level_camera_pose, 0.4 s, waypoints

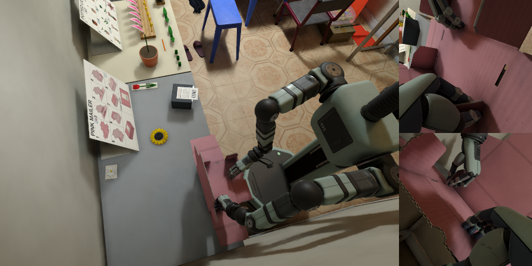R 237 1163 294, -32 90 -29, -77 -42 -48, 60, tips 12 3 105, 18 75 105, 4 76 105, -10 76 102. L 143 1139 131, -31 92 -23, 26 -15 -95, 0, tips 14 -32 104, 19 -43 106, 4 -42 104, -11 -39 101. Base. Camera 1161, 4 91 41, 100 -4 0
R559791323468590471423458452060t500500500i500500500m500500500r500500500 L536785283469592477526485405000t500500500i500500500m500500500r500500500 B500500500

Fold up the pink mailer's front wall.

R559790323481596479419473449041t500507500i500490500m499500501r500489500 Lt500483493i498513494m499502499r500501499
